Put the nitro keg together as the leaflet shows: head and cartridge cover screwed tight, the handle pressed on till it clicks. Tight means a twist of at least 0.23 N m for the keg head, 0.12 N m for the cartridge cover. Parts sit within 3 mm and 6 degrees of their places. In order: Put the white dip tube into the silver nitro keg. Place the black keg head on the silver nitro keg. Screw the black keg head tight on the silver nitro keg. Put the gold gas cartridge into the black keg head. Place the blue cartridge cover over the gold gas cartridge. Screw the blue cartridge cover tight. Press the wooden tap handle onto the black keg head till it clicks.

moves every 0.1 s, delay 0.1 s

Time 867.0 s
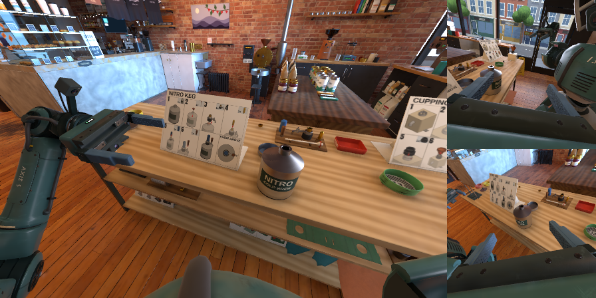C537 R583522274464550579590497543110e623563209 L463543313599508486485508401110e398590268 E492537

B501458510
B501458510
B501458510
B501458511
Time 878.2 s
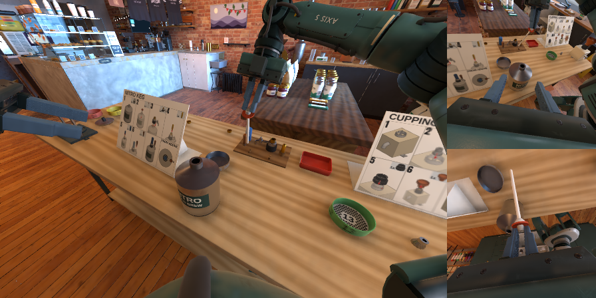C537 R514540347473592473585510448012e578509308 L436534311573553543550500413060e372564249 E492537

R475478488491516507500e499492496
R475478489491516508500
R475478489491517508500
R475478489492517507500
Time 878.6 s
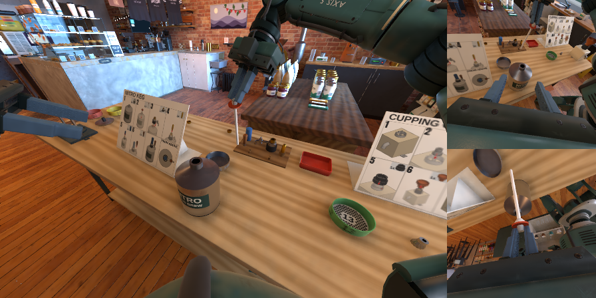C537 R504531342457585470570510429012e578506307 L436534311573553542550500413060e372564249 E492537

R476478489492517507500
R475478490491516507500
R476478490491516508500
R475480490492516507500
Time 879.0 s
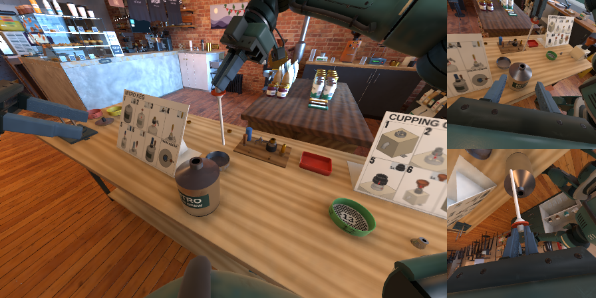C537 R494522338442577472550506413012e579504305 L436534311573553543550500413060e372564249 E492537

R472485488493515507500
R468490485494512505500
R468498485496506503500
R472503486
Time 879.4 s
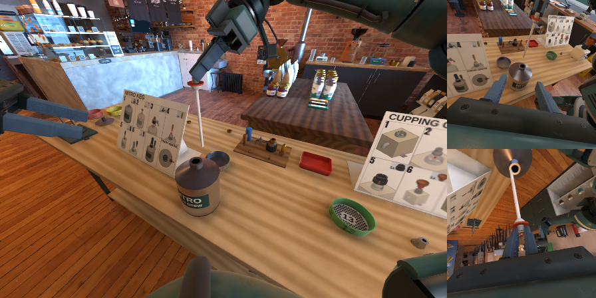C537 R482517332432569478531500405012e579501304 L436534311573553543550500413060e371564249 E492537

R483504491
R494502497
R500500500
hold
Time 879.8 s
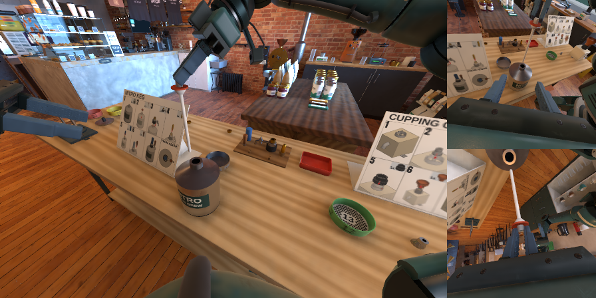C537 R476518329431569477531500405012e576500304 L436534311573553543550500413060e372564249 E492537

hold
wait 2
R503507500
R506515501500501499500
R507520501
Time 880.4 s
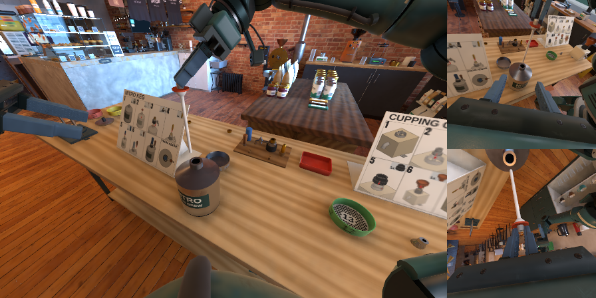C537 R476520329431569477531500405012e576500304 L436534311573553543550500413060e372564249 E492537

R505522500
R502524500
R501526500e505507502
R500531500e505508503
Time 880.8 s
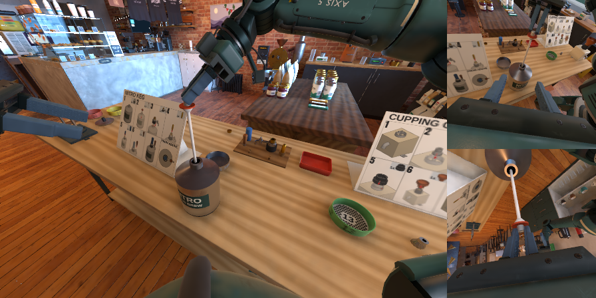C537 R478529329431569478530500405012e580504305 L436534311573553543550500413060e372564249 E492537

R500537500
R500542500
R501545500
R500541500
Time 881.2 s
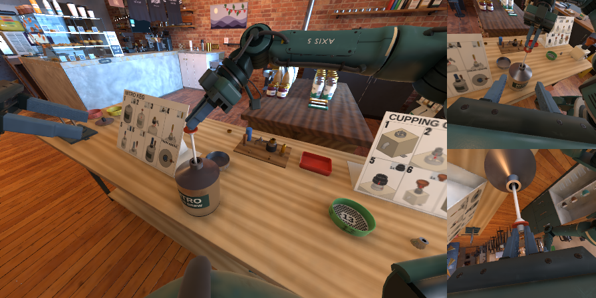C537 R478545329431569478531500405012e582508307 L436534311573553543550500413060e372564249 E492537

R500535500
R500524500
R501516500
R500511500
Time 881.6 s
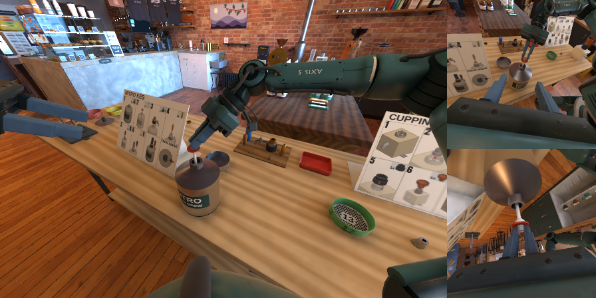C537 R478558329431569478531500405012e583514309 L436534311573553543550500413060e372564249 E492537

R500510499
R500506499
hold
hold
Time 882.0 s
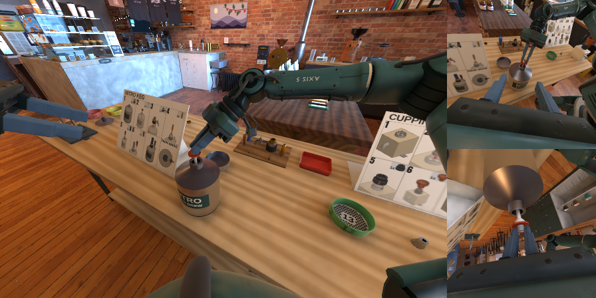C537 R478562329431569478531500405012e584516310 L436534311573553543550500413060e372564249 E492537

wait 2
R500505501
R500511502
R500514502
R500512501
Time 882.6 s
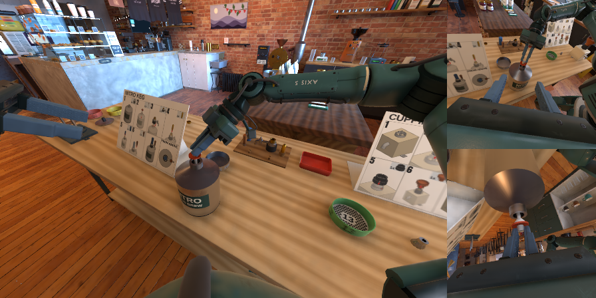C537 R478564329431569478531500405012e583517310 L436534311573553543550500413060e372564249 E492537

R500511500
R500510499
R500507500
hold
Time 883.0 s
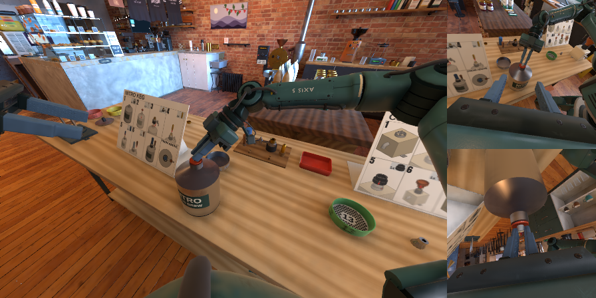C537 R478569329431569478531500405012e583519311 L436534311573553543550500413060e372564249 E492537

hold
R500501500500500499500
hold
hold
R500501500500500500520
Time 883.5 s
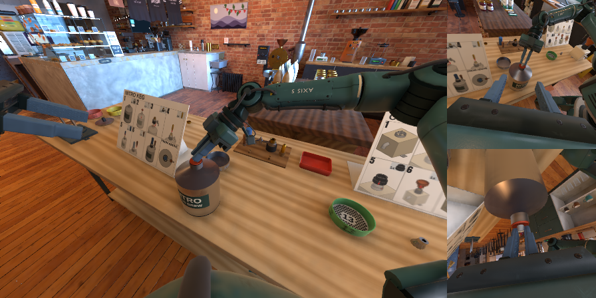C537 R478569330432569478531499405012e583519311 L436534311573553543550500413060e372564249 E492537

hold
hold
hold
hold
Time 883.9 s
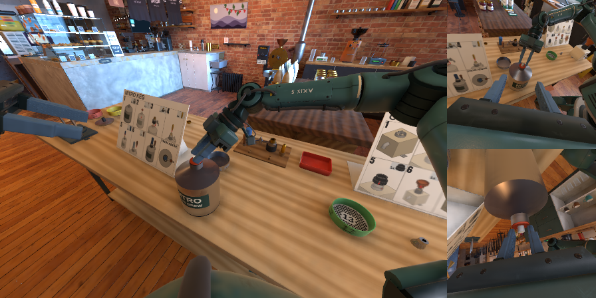C537 R478569330432569478531499405030e583519311 L436534311573553543550500413060e372564249 E492537

hold
R500498500
R501488500
R503478501501499500500
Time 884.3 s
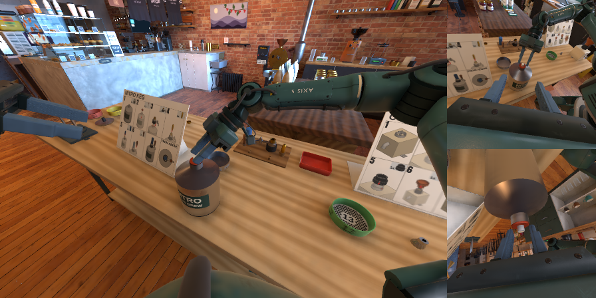C537 R478568329432569477531499405032e583519311 L436534311573553543550500413060e372564249 E492537

R510476504504497497500
R518481507508494494500
R526488511512492493500
R531494514513491492518
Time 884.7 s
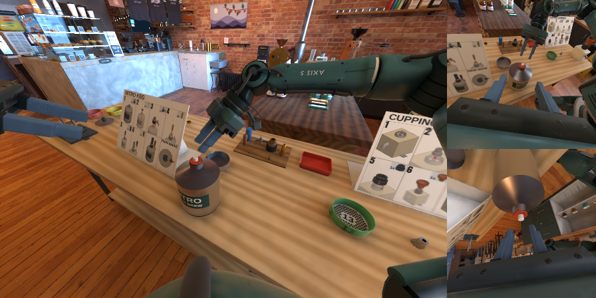C537 R483560331437575479536505407032e584514309 L436534311573553543550500413060e372564249 E492537

R530500517514491491500
R526505518514491490500
R525509520514491490500
R526511522514491491500
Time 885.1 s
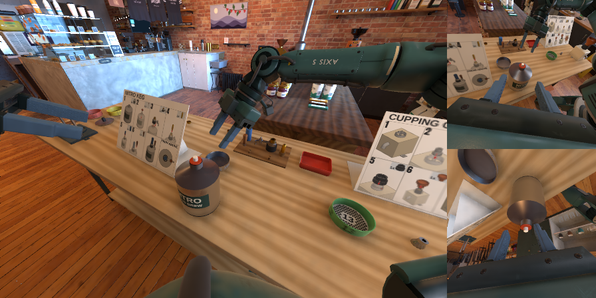C537 R495560339449585488549518415050e587511306 L436534311573553543550500413060e372564249 E492537

R527511524514491491500
R526511524514490491500
R526511523514490491500e502497497
R526512523514491491500
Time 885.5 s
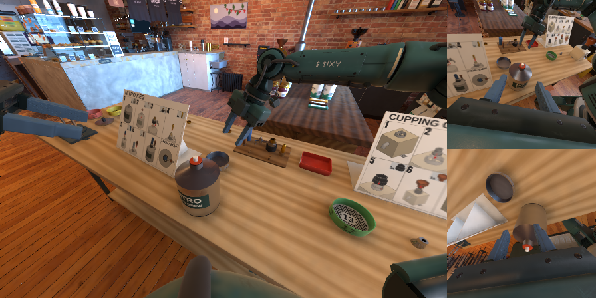C537 R506565349460592500563527428050e588511305 L436534311573553543550500413060e372564249 E492537

R526511524514491491500
R526510524514491491500
R526510524515491491500
R526511524515491490500
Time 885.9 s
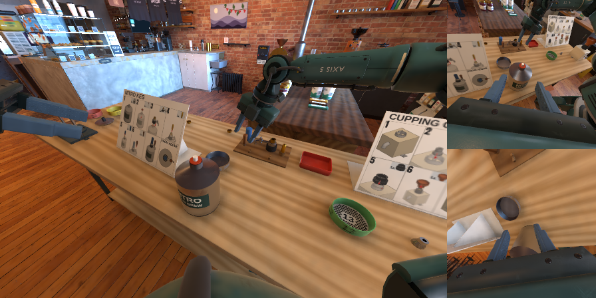C537 R517569359471595514576532443050e590511304 L436534311573553543550500413060e372564249 E492537

R525511524514491490500
R525511524514491491500
R525511524514491491500
R525511523514491491500
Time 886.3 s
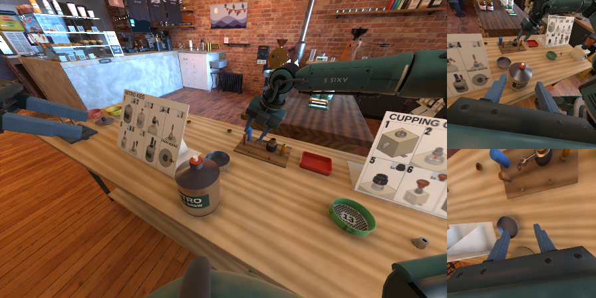C537 R527573369480593531586531460050e593512303 L436534311573553543550500413060e372564249 E492537

R524511523514491491500
R525512523514491491500
R524513522514491491500e512514498
R524513522514491491500e513517498
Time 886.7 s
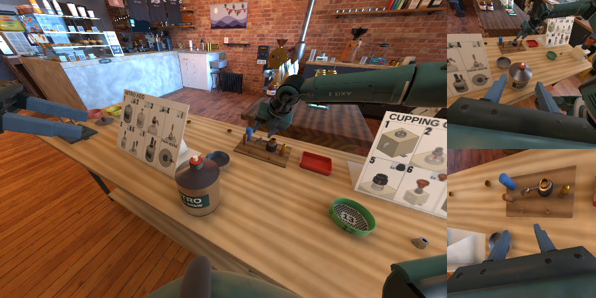C537 R537578379487588547594526478050e596515302 L436534311573553543550500413060e372564249 E492537

R523513523514490491500e513520498
R523513523515490491500e512519498
R523514522515491491500
R522514521514491491500e510517497
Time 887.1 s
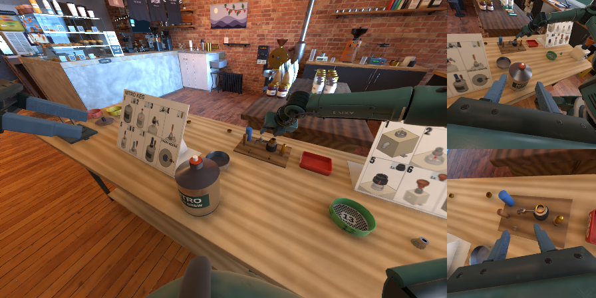C537 R547584388490578562599516496050e602523301 L436534311573553542550500413060e372564249 E492537

R522515521514491491500e510521497
R521514520513491492500e509520497
R518512516511493494500
R512508511508495495500
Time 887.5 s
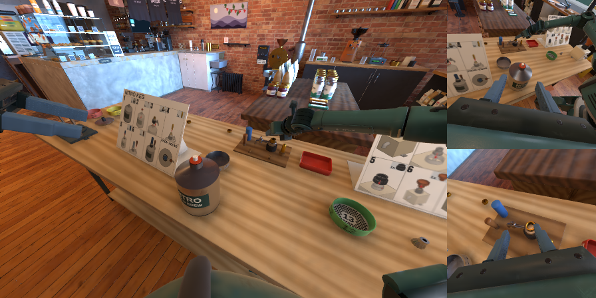C537 R555589397489566575599504511050e605530300 L436533311573553543550500413060e371564249 E492537

R506505506505497497500
R502501502502499499500
hold
hold
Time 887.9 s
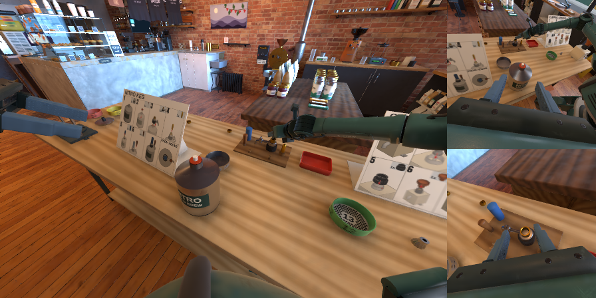C537 R558591399489561578599499515050e607533300 L436533311573553543550500413060e372564249 E492537

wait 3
R501508504
R501515507
R500518508
R500516508500501500500
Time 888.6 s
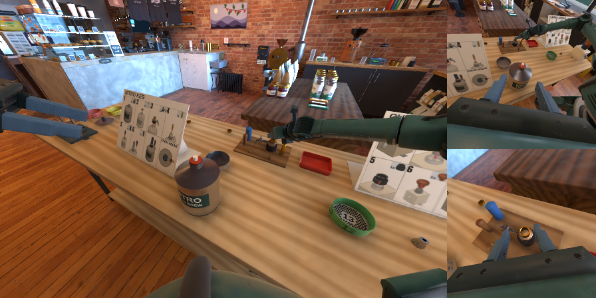C537 R558594401489562578599500514050e605534301 L436533311573553543550500413060e372564249 E492537

R500514507
R499513506
R500509504
hold
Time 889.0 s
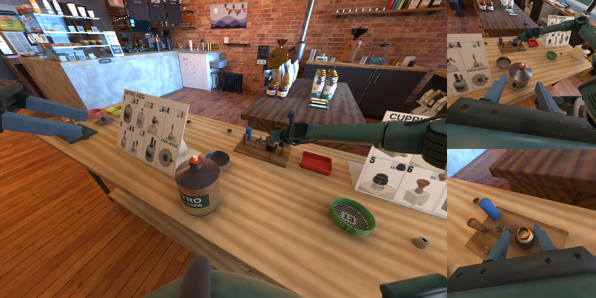C537 R558600404489562578599500514050e603538304 L436533311573553543550500413060e372564249 E492537

hold
R499499500500500500463
hold
hold
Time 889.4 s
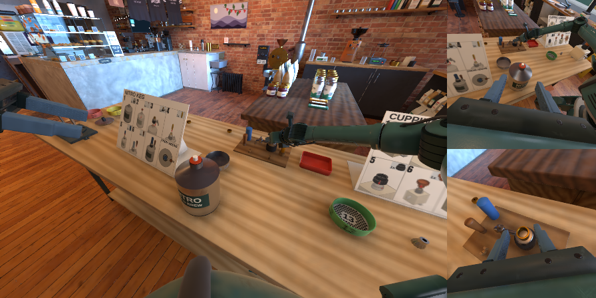C537 R558601404490562578599500513048e602538304 L436533311573553543550500413060e372564249 E492537

hold
hold
hold
hold
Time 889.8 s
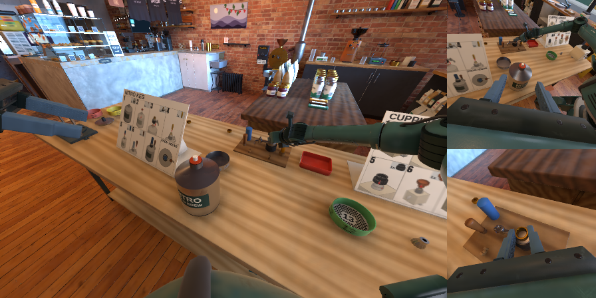C537 R558601405490562578599500513025e602538304 L436533311573553543550500413060e372564249 E492537

hold
R500490500e500490499
R500479500
R499465501500498501500
R498460499500496500500
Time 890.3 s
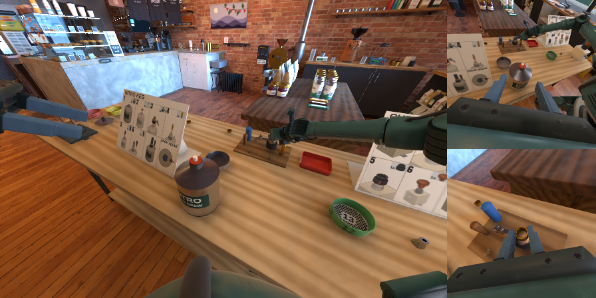C537 R557596404489562578599500514025e602535304 L436534311573553542550500413060e372564249 E492537

R492454494501493500500
R483454485501492500500e508477488
R473460476500492501500
R465468470500492501500
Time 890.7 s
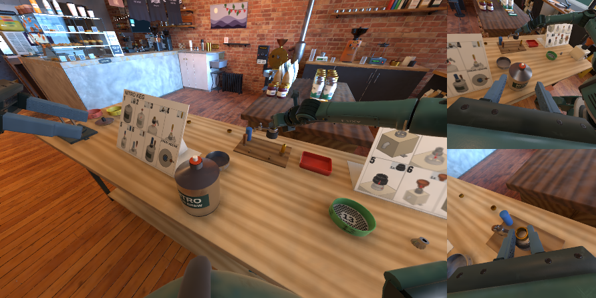C537 R553578400482562577597500524025e605527300 L436534311573553542550500413060e371564249 E492537

R462474467500492500500
R460476466500492500500e501487494
R460477465500492500500e498486496
R459477464500492501500e497486497
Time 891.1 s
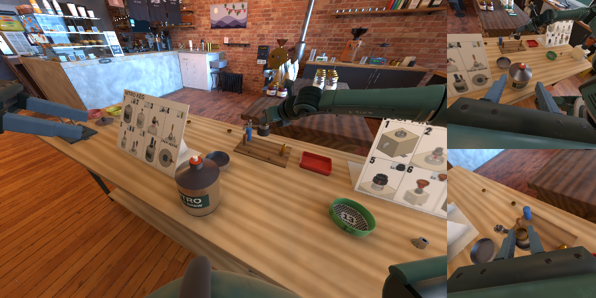C537 R537567386473562574594500535025e607521296 L436534311573553542550500413060e371564249 E492537

R459477465500492501500e496487498
R459477465500492501500e493486500
R460478465500492500500e490485501
R460477464500492500500e489484501
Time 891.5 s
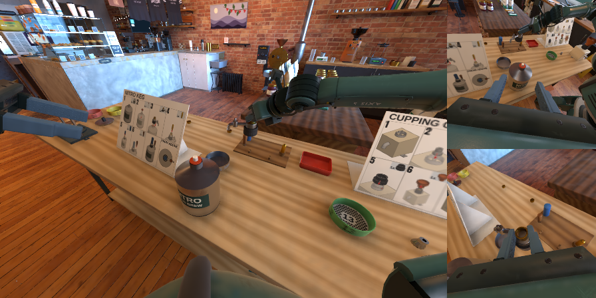C537 R521558371465562570589500545025e605516295 L436534311573553542550500413060e372564249 E492537

R460478464500492500500e487484502
R459479463500492501500e485483503
R459483463500492501500e482483504
R458486462500492501500e479483505
